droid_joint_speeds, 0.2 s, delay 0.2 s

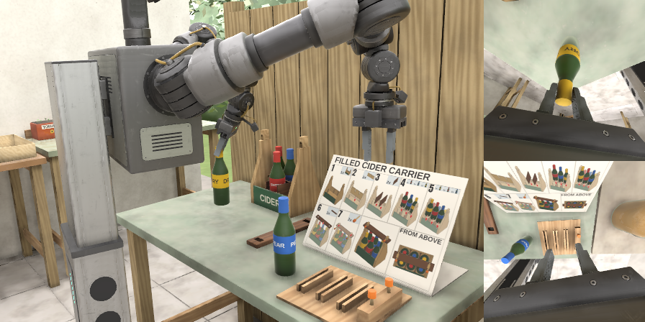R joints 122 44 -122 108 -75 18 126, 500 -349 340, 0 -1 -100, 41 -91 1, 42. L joints 113 29 -131 118 -75 21 -53, 395 325 251, -32 28 -90, -66 -75 0, 28. Torso joints 775. Camera -253 -1112 592, 44 86 -23, 88 -47 -5

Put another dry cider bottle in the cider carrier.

[0.02, 0.01, 0.00, 0.00, -0.01, 0.01, -0.01, 0.62, 0.13, -0.19, -0.07, -0.23, -0.08, -0.05, -0.80, 1.00, -0.007]
